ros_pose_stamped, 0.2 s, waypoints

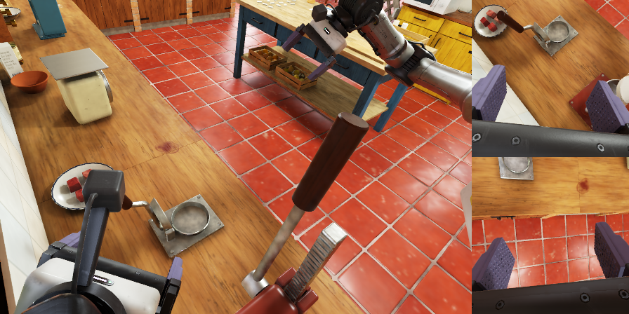R 501 -292 1331, 51 36 -78, 85 -36 39, 94. L 536 313 1322, 33 -67 -67, -95 -24 -22, 94. Base. Camera 398 390 1624, 24 -67 -70, -90 -42 9
right_pose: {position: {x: 0.5012, y: -0.2921, z: 1.3312}, orientation: {x: 0.755, y: 0.567, z: 0.329, w: 0.010}}
right_gripper: {position: 0.0940}
left_pose: {position: {x: 0.5361, y: 0.3126, z: 1.3221}, orientation: {x: 0.692, y: -0.595, z: 0.375, w: 0.162}}
left_gripper: {position: 0.0940}
base: {forward: 0.0000, left: 0.0000, turn_left: 0.000}

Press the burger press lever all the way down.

right_pose: {position: {x: 0.5042, y: -0.2936, z: 1.3333}, orientation: {x: 0.755, y: 0.567, z: 0.329, w: 0.011}}
left_pose: {position: {x: 0.5391, y: 0.3111, z: 1.3234}, orientation: {x: 0.692, y: -0.595, z: 0.376, w: 0.162}}
base: {forward: 0.0325, left: -0.0169, turn_left: -0.002}
